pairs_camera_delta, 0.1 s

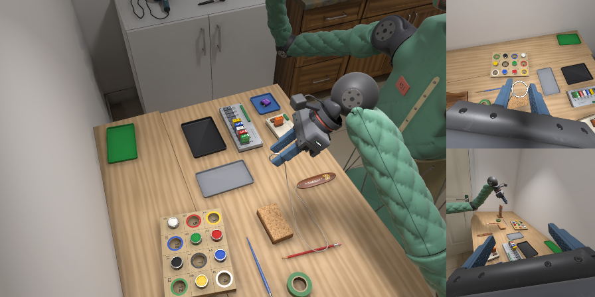R 128 -550 1184, -22 78 -58, -90 -39 -18, 110. L 123 13 790, -64 56 52, 4 -66 75, 34. Camera 1758, -1 -66 -75

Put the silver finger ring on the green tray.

R: position x=+0 y=-1 z=+0 rotation rx=+0.0 ry=-0.1 rz=+0.0 | L: position x=-41 y=-31 z=+10 rotation rx=-0.7 ry=+0.8 rz=+2.1 grip=-6
